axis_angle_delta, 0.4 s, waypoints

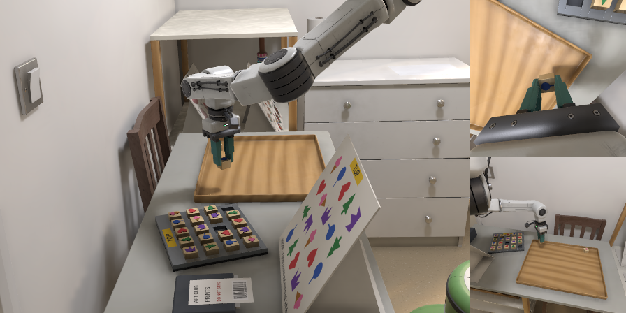R 764 -81 98, -1 -4 -100, 79 62 -3, 29. Base. Camera 612 1366 660, 8 -93 -36, -100 -7 -3

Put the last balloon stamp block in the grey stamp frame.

position: -1.2 8.0 3.1; rotation: -0.47 0.14 -0.87 8.5; gripper: 0.0
base: 0.0 0.0 0.0
